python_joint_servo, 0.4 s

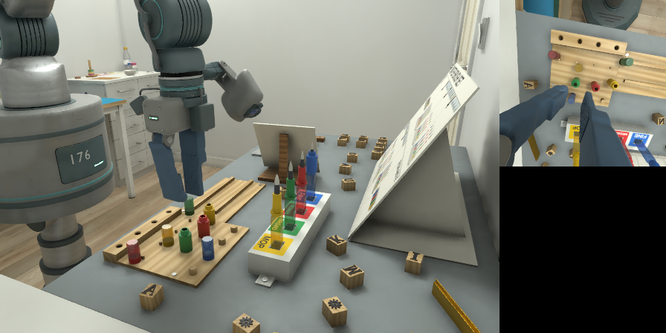R joints 17 45 93 1 41 -10, 603 -173 110, 1 0 -100, 14 99 1, 26. Torso joints 250. Base. Camera 915 -613 336, -40 85 -34, 91 42 -2
arm.servo_j([0.296, 0.787, 1.631, 0.010, 0.714, -0.167])
arm.gripper.move(0.026)
torso.move(0.250)
base.move(0.000, 0.000, 0.000)

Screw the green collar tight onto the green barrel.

arm.servo_j([0.311, 0.847, 1.641, 0.012, 0.645, -0.310])
